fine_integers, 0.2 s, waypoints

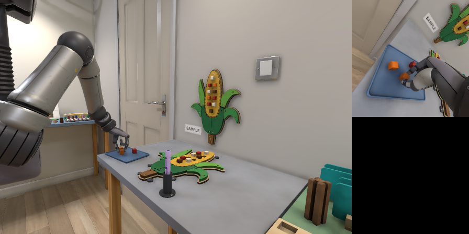R 425 76 27, 0 0 -100, 97 -26 0, 5, tips 13 26 104, 13 51 105, 6 37 56, -9 34 49. Base. Camera 99 -676 286, 65 75 -13, 76 -65 2
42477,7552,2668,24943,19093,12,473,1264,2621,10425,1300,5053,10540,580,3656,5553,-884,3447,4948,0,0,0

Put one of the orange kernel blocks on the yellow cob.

42709,7452,4461,24945,19091,20,0,1354,3975,9973,1497,3681,10057,579,3659,5396,-881,3404,4976,8,-32,-1
